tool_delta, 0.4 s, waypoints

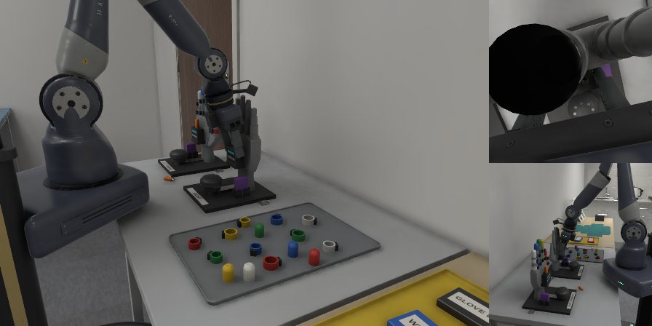R -28 240 873, 23 97 12, 45 0 -89, 57. Base. Camera 362, 0 30 95, 100 0 0

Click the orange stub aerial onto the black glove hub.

R500500498500500500509 B500500500
